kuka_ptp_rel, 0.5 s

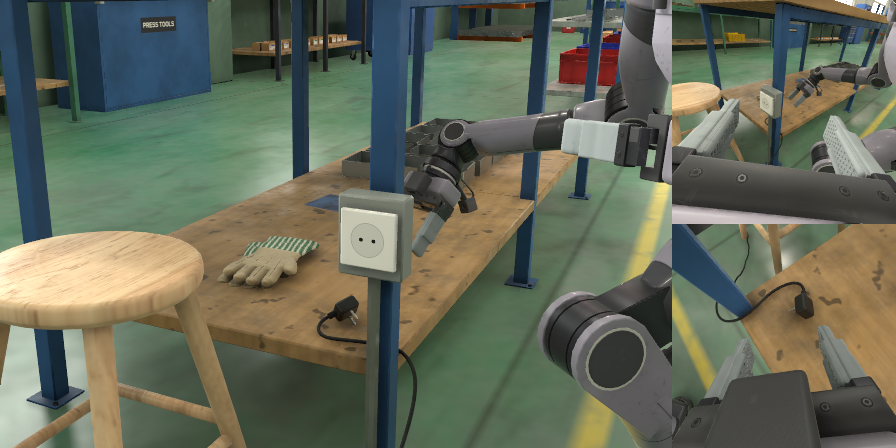R joints -25 24 44 80 77 -66 -79, 269 -542 388, 63 23 -74, 34 -94 -1, 74. L joints 3 22 -12 119 -80 71 -68, 334 56 674, 1 -100 -9, -99 0 -11, 94. Torso joints 83. Camera 782 579 794, -32 -90 -29, -94 33 1

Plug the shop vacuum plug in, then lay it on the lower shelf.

END
